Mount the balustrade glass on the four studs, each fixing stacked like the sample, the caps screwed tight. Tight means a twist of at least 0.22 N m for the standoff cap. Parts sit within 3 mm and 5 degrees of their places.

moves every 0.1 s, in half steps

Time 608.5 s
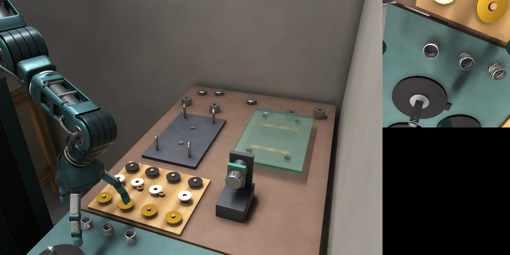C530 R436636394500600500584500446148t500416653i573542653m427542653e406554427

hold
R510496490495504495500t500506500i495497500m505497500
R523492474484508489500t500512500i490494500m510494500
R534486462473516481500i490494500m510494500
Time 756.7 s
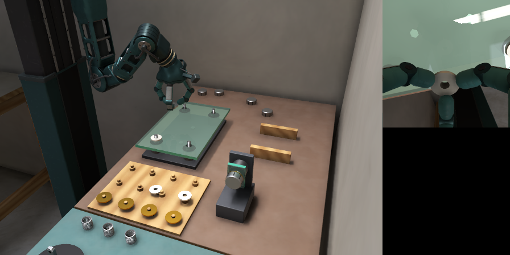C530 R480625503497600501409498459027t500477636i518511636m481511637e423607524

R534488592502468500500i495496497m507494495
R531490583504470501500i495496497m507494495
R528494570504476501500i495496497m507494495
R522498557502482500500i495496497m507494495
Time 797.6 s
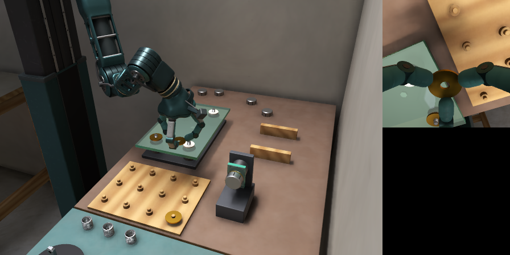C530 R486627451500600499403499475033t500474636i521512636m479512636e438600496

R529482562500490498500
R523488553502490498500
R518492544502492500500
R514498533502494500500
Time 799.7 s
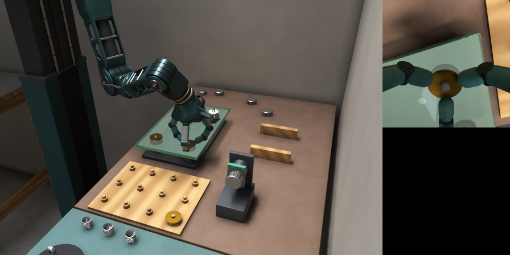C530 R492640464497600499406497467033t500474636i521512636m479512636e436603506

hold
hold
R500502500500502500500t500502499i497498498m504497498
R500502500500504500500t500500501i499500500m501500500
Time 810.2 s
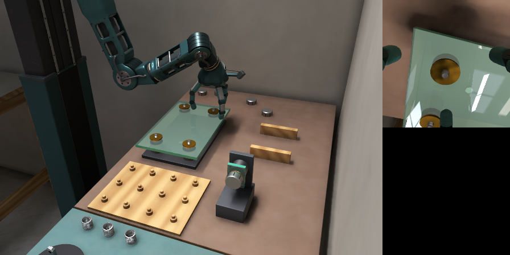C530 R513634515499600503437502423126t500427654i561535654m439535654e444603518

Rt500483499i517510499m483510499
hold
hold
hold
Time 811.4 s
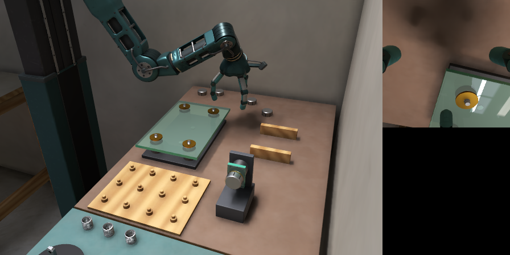C530 R533630522499600502437501422111t500433653i554531653m446531653e460597518

R587518533t500506500i490494500m510494500
R586520530498504498500t500507500i490494500m510494500
R584522530t500508500i490494500m510494500
R574526526498504498500t500508500i490494500m510494500
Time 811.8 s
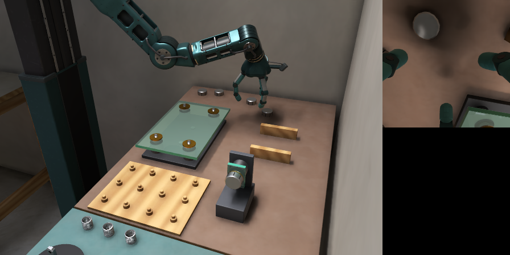C530 R552635529499600500435499424088t500442653i543525653m457525653e475587521

R565526522t500509500i490494500m510494500
R553524520501502496500t500509500i496497500m504497500
R544520514501502496500t500509500i495497500m505497500
R531518510t500512500
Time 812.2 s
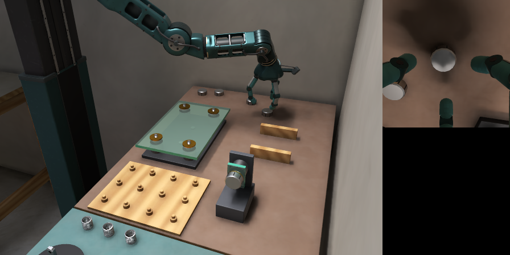C530 R563640533499600500434500425069t500453653i536521653m465520653e485577523

R519516508t500502499i495497499m505497499
R507510503t500505499i491495498m509495498
Rt500504500i499500500m500500499
Rt500505500i498499500m502499500
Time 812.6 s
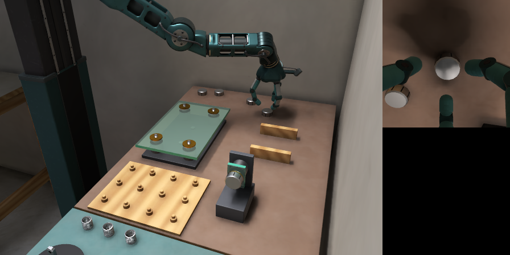C530 R565641534500600500434500425057t500460652i530517652m470517652e488574523

Ri504502501m496503501
R500504498t500502500i498499500m501499501
R498520498t500505500i496498500m503498500
R498534498m504498500
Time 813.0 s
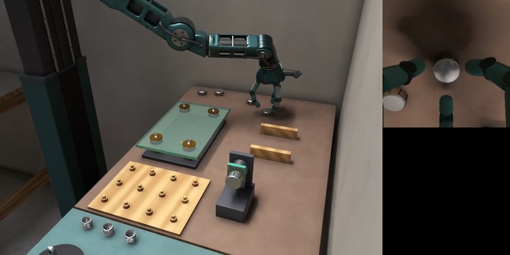C530 R564644533500600500434500425053t500464652i529517652m470517652e488573523

R500534500t500505500i496498500m504498500
R502526500t500505500i496498500m504498500
R500518500t500505500i496498500m504498500
R500508500t500505500i496498500m504498500
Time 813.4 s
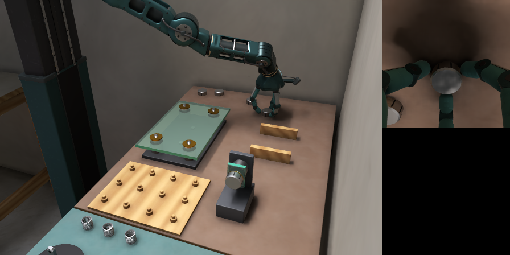C530 R565650533500600500434500425042t500470652i525514652m475515652e491570523

R500504500t500505500i496498500m504498500
Rt500505500i496498500m504498500
R500502500t500505500i501500500m499500500
Rt500501499i499499499m502499499
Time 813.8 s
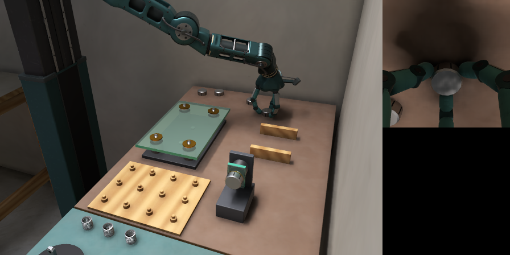C530 R565650533500600500434500425037t500474653i524514653m476514653e491569523

Rt500506497i491495496m510494496
Rt500512495i482490492m518490492
R500498500t500516493i479488489m521488489
R500488500t500515494i480489490e500492502
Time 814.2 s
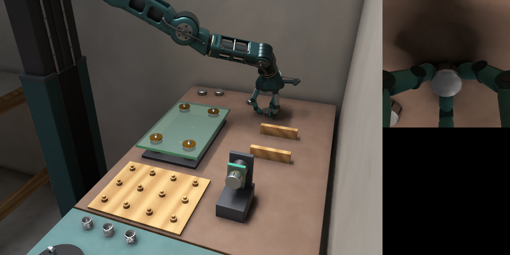C530 R564650533500600500434500425033t500476651i521512652m478513652e491569523

R500474500m520489490e500474500
R500458500e496466501
R498446500i480489490e492472500
R498448500e492470500
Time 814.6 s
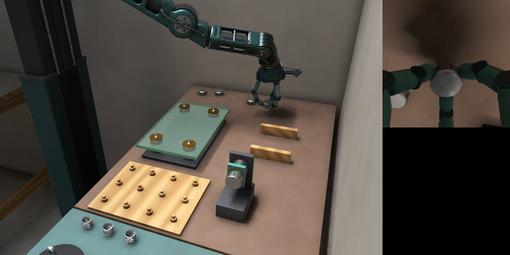C530 R565640533500600500434500425033t500476651i521512652m478513652e490563523

R498456500e498462502
R500456500e500458500
R500462500e504454501
R500476500e510448500
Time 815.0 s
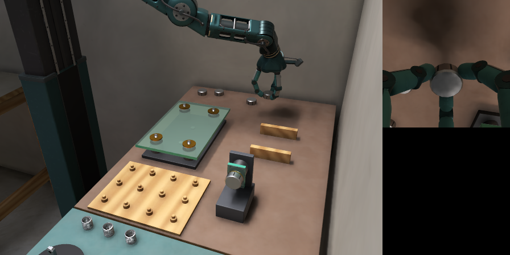C530 R564632533500600500434500425033t500476651i521512652m478513652e490554523

hold
hold
hold
hold
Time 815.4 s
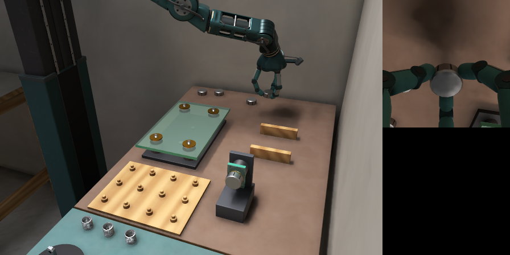C530 R565632533500600500434500425033t500476651i521512652m478513652e491550523

hold
hold
R498496498t500515494i479489490m521489490
R486494485
R469494472
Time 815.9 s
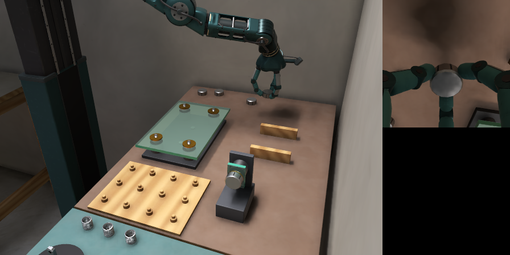C530 R563631531500600500434500425032t500476651i521512652m478513652e489554522

R451492456
R441486444i479489489m521489489
R435484437i479489489m521489489
R429484432i479489489m522489489
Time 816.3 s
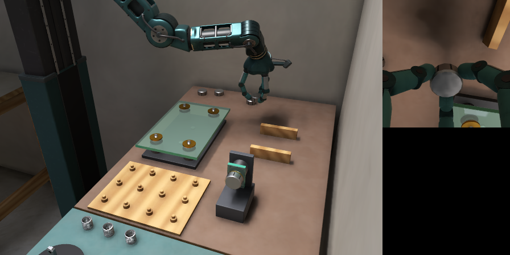C530 R549628519500600500434501425032t500476651i521512652m478513652e474569518

R428484429i479489489m522489489
R428486429i479489489m522489489
R426486429i479489489m522489489
R426484429i479489489m522489489
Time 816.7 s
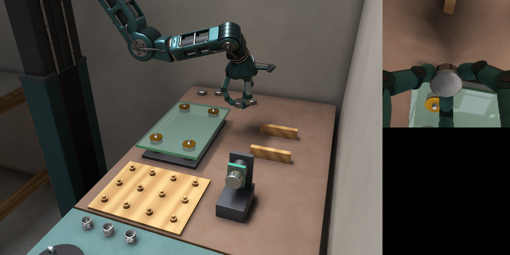C530 R532625503501600500434501425032t500476651i521512652m478513652e460577513

R428486429500502502500i479489489m522489490
R426486429500504502500i479489489m522489490
R426486429500506500500i478489489m522489490
R428488428498506500500i478489489m522489489
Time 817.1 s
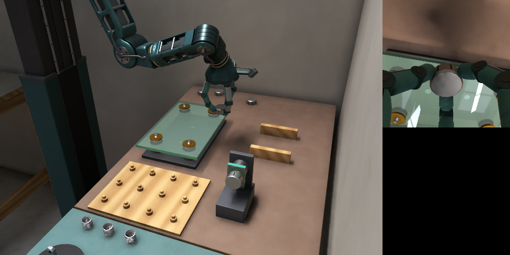C530 R516623487501600500432501427032t500476651i521512652m478513652e450581509

R428488429500508502500i478489489m522489489
R427490431500510502500i478489489m522489489
R435492437500510502500i478489489m522490489
R441494444500510502500i478489489m522490489
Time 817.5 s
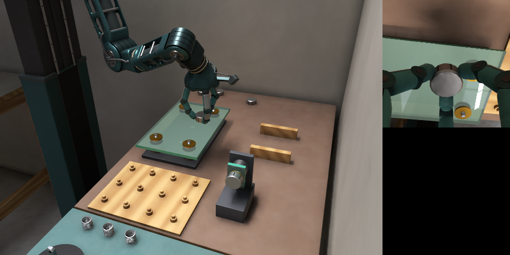C530 R501621473500600501426501432032t500476651i521512652m478513652e443583505

R452496452500510502500i478489489m522490489
R460498462498508500500i478490489m522490489
R471502472498506500500i478490489m522490489
R481504482500504502500i478490489m522490489
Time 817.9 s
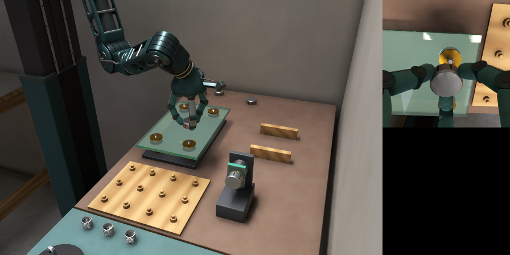C530 R493621465501600500423501437032t500476651i521512652m478513652e439583503

R492502490i478490489m522490489
R496500497i478490489m522490489
Ri478490489m522490489
Ri478490489m522490489
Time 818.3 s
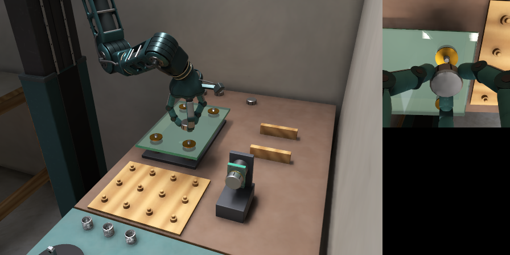C530 R492621464500600500423500437032t500476651i521512652m478513652e439583503

R502506500i478490489m522490489
R502538500496500499500i478490489m522490489
R500566500492500499500i478490489m522490489
R500554500i478490489m522490489
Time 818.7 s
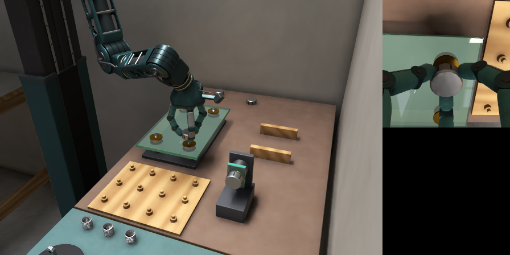C530 R492631464500600497423498437032t500476651i521512652m478513652e437584505

R500526500496500499500i478490489m522490489
R500512500i478490489m522490489
R500508500i478490489m522490489
R500504500i478490489m522490489
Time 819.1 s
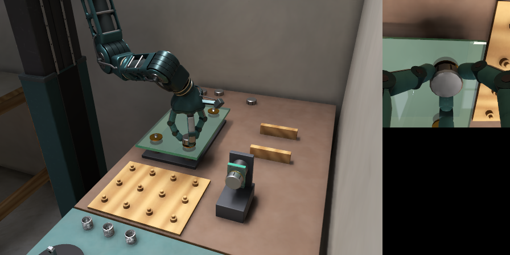C530 R492634464501600496423498437032t500476652i521512652m478513652e436585506

R500504500i478490489m523490489
Ri478490489m522490489
Ri478490489m522490489
Ri478490489m522490489
Ri478490489m522490489
R500504500502506500500i478490489m522491489
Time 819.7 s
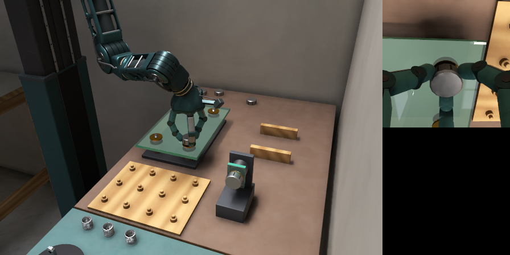C530 R492634464501600496422498437032t500476651i521512652m478513652e436585506

R500504500502534500500i478491489m522491489
R500504500500562500500i478491489m523491489
R500504500500576502500i478491489m522491489
R500504500500578500500i478491489m522491489
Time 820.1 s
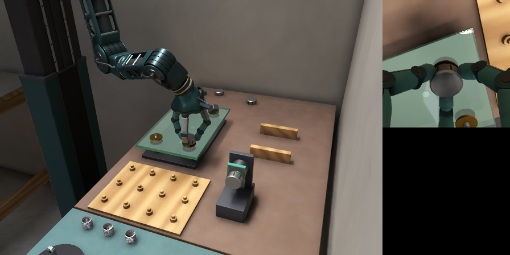C530 R492634464498600496402497478032t500476651i521512651m478513652e434586510

R500504500500580500500i478491489m522491489
R500504500500580500500i478491489m522491489
R500504500500578500500i478491489m522491489
R500504500500574500500i478491489m523491489
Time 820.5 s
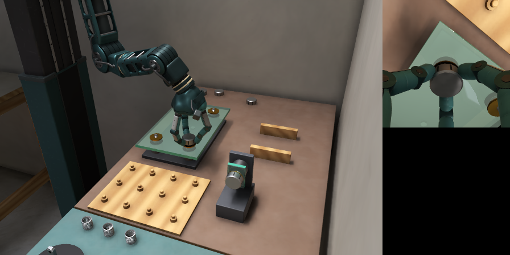C530 R492634464497600498407498536032t500476651i521512651m478513652e431587516

R500504500498546500500i478491489m523491489
R500504500498516500500i478491489m523491489
Ri478491489m523491489
Ri478491489m523491489
Rt500511496i483493493m517493493
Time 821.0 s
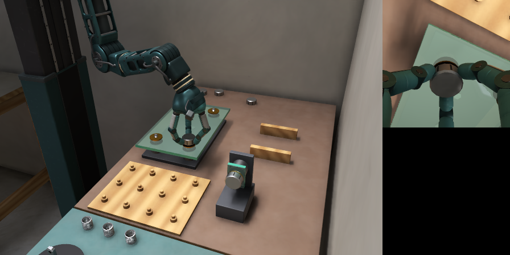C530 R492634464497600498412498548032t500476651i521512651m478513652e430588517

R500504500502504500500t500504499i494498498m506498498
Rt500499500i501500500m499500500
Rt500499500
R500506500500498502500t500498500i501501500m499501500
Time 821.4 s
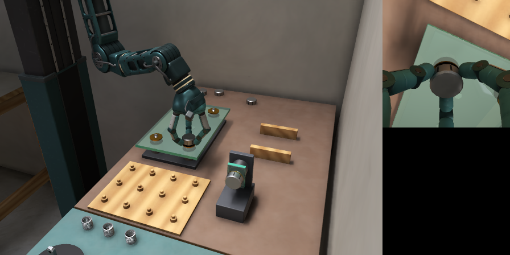C530 R492634464497600498413498549036t500475652i523513652m476514652e430588517

R500504502500500502500t500498500i502501500m499501500
R500500502500502500500t500494500i505503500m495503500
Rt500488500i511506500m490506500
R500500500500498500500t500487500i511506500m489506500
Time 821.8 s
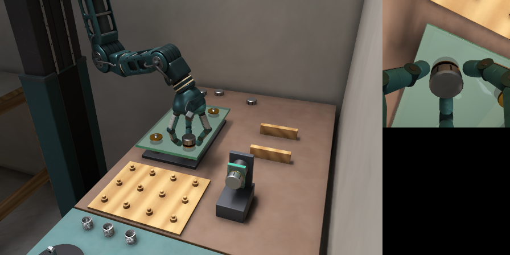C530 R492634464496600498413498549052t500466652i530517652m470517652e430588517

R500502500500500500500
R496502501
R479500512503498496500t500498500
R464500518503492493500
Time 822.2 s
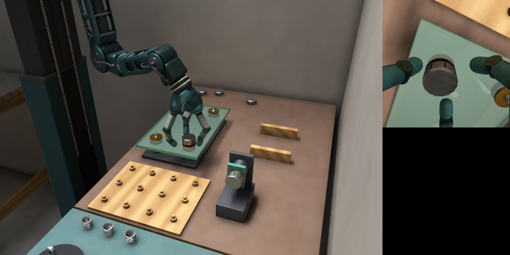C530 R489635466498600499412499548065t500459652i535520652m464521652e428588519

R459500492503490494500
R470500464502492498500t500501500
R510500459500494500500t500505500
R553500465500494500500t500505500
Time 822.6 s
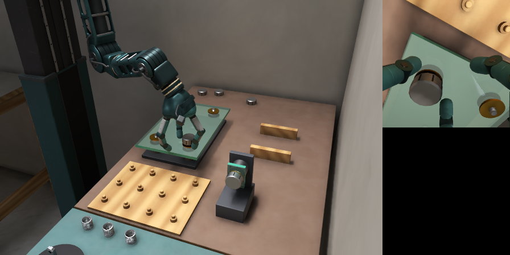C530 R488635460500600500409500542066t500458652i535520652m464521652e428588517

R573500481500492500500t500501500
R567498502500492500500
R535498533498494500500m506496500
R499500561498494500500m505497500
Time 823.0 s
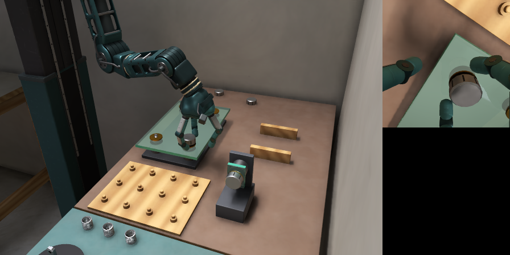C530 R498635463499600500407499537066t500459652i535520652m464521652e434586513

R473500568500494500500m502499500
R461500556500494498500
R453500514502494498500i495497500m499500500
R450500464500494500500i496498500
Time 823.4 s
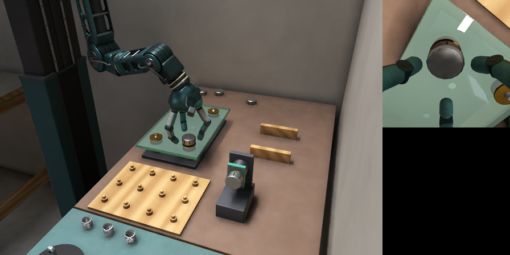C530 R489634470501600500405501533066t500459652i536521652m465520653e426588521

R458502439500494502500i499499500
R475502436500492502500
R513502454502492502500t500506499
R555500476500494500500
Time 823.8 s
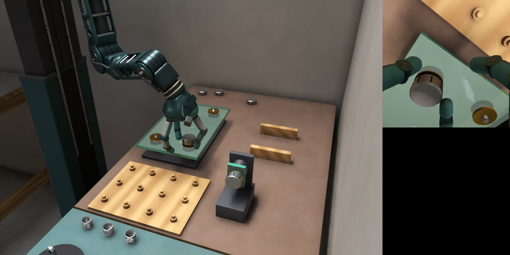C530 R489635459500600500404500527065t500459652i535520652m464520653e429588515

R572498497500494500500t500501500
R566498514500494500500
R532500536498494500500m506497499
R489500559498494500500m505497499
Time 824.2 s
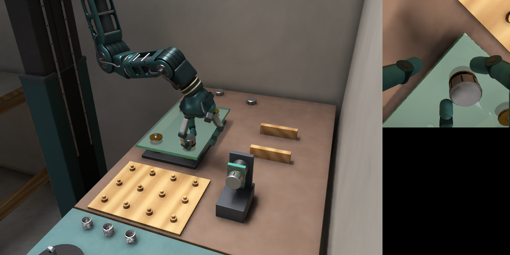C530 R498635464499600500402499522066t500459652i535520652m464521652e435586512

R462500564500494498500m501499500
R452498550502494498500
R452498505502494500500
R457500457500494500500
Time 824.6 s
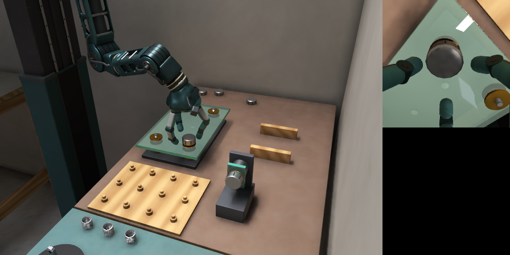C530 R488634469500600500402500518066t500459652i536521652m464521653e426588520

R470502433500492500500
R484504432500492502500t500502500
R520504457502494502500t500506499
R558498484500494500500
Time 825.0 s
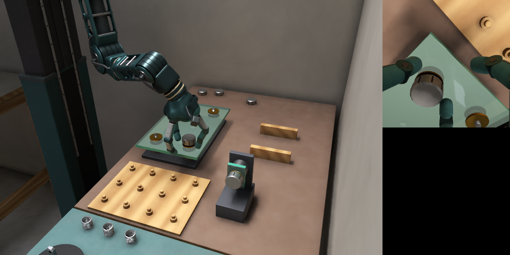C530 R490635458500600501401500512066t500459652i536521652m464521653e430587513

R572496507498494500500t500501500
R563498524498494500500t500499500
R527500542498494500500m506496499
R481502557500494500500m505497499
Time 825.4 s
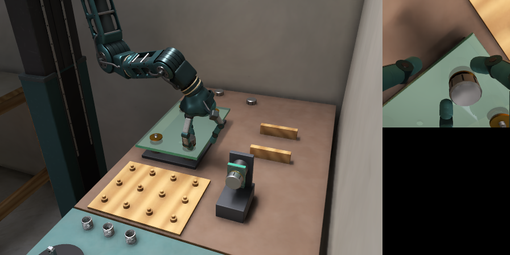C530 R498635465499600500400499507066t500459652i536521652m464521653e435586511

R453500556500494498500m502499500
R446498541502494498500
R449500499502494500500m499500500
R462500452500494500500i496498500
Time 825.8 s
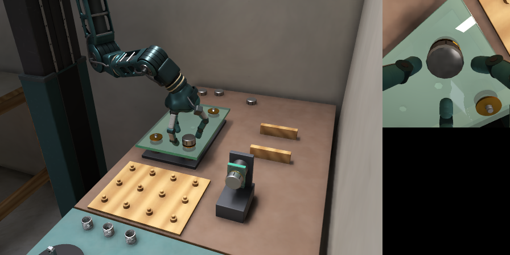C530 R487634469500600500400500502066t500458652i536521652m465520652e427588518

R480502431500492500500i499499500
R497502430500494502500
R528502458502494502500t500507499
R560498495500494500500t500504500
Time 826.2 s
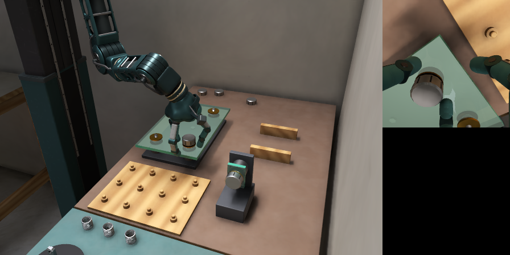C530 R491635458500600501400500496065t500459652i535520652m464521652e432586510

R567498521498494500500t500501500
R559498533498494500500
R520500546500494500500m506496499
R472500554500494500500
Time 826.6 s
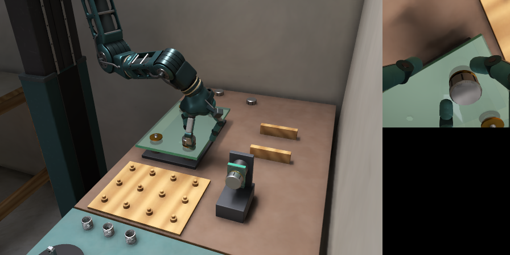C530 R498635466499600500400499491066t500459652i535520652m464521652e436586510

R444500547500494498500
R443500532502494498500m500500501
R475500493502496500500
R509500453i496498499
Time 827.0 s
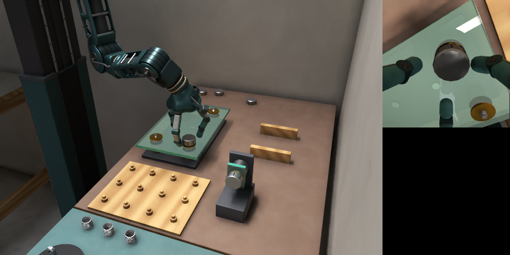C530 R490634468500600500401500487066t500459652i536521652m464521653e429588516

R519500455i499499500
R510502479
hold
hold
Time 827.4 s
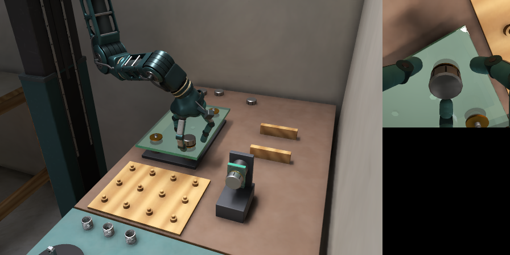C530 R492635464500600500401500488065t500459652i535520652m464521653e432587511

hold
hold
R480502500500496500500
R461502493500494500500
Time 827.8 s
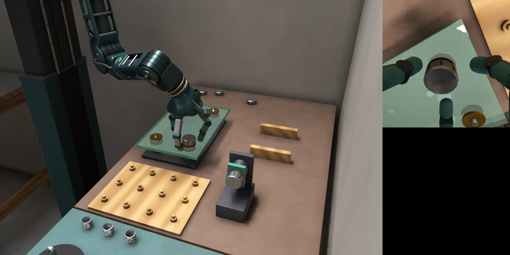C530 R489635464500600500401500486065t500459652i535520652m464521653e431587512

R469500470500494500500
R497498453500494500500
R532500471500494500500
R562500504500492500500t500504499
